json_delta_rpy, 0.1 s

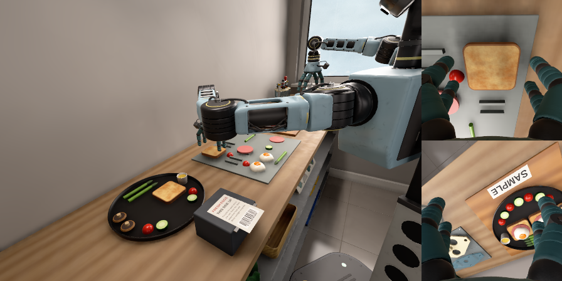R 563 -216 219, 0 0 -100, 0 100 0, 112, tips 19 -66 131, 19 66 131, -19 66 131, -19 -66 131. L 472 418 66, 0 0 -100, 86 51 0, 93, tips 19 55 131, 19 -55 131, -19 -55 132, -19 55 131. Base. Camera -271 673 418, 87 -30 -39, -35 -93 -8

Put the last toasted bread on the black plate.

{"left": {"position": {"x": -0.5, "y": 0.3, "z": -4.8}, "grip": 0.87, "thumb": {"thumb_x": 0.0, "thumb_y": 2.8, "thumb_z": 0.0}, "index": {"index_x": 0.0, "index_y": -2.5, "index_z": 0.1}, "middle": {"middle_x": 0.0, "middle_y": -2.8, "middle_z": 0.1}, "ring": {"ring_x": 0.0, "ring_y": 2.6, "ring_z": 0.1}}}
